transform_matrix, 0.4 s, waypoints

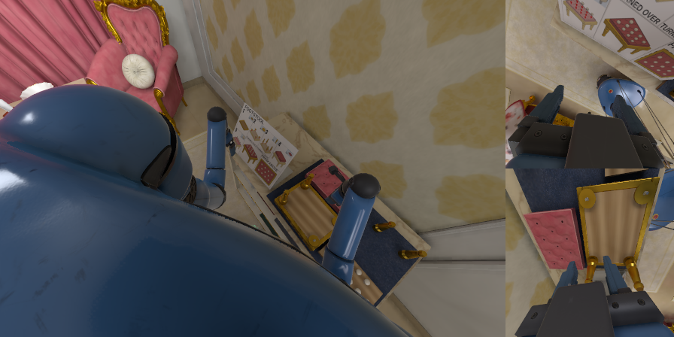R 476 -106 244, 21 6 -98, -94 28 -19, 50. L 427 448 200, 0 0 -100, 0 -100 0, 94. Base. Camera 84 37 916, 40 28 -87, 57 -82 0
right matrix: -0.263 -0.941 0.213 0.476 -0.958 0.282 0.061 -0.106 -0.117 -0.188 -0.975 0.244; gripper: 0.050
left matrix: 1.000 0.002 0.001 0.427 0.002 -1.000 0.000 0.448 0.001 0.000 -1.000 0.200; gripper: 0.094
base: 0.000 0.000 0.000

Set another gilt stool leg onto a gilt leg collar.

right matrix: 0.219 -0.963 0.157 0.449 -0.975 -0.221 0.002 -0.219 0.033 -0.154 -0.988 0.214
left matrix: 1.000 0.002 0.002 0.427 0.002 -1.000 0.000 0.448 0.002 0.000 -1.000 0.199
